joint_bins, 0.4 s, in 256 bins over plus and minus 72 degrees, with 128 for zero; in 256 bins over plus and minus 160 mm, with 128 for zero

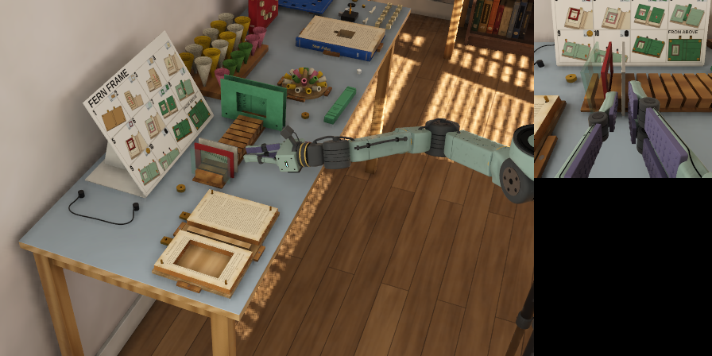R joints 51 70 -84 111 11 -63 -114, 923 37 77, 95 1 -31, 1 -100 -1, 12. Torso joints 603. Base. Camera 330 1406 1220, 29 -72 -63, -92 -38 1

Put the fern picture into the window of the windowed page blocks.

122 129 129 113 128 136 127 26 128 128 128 128
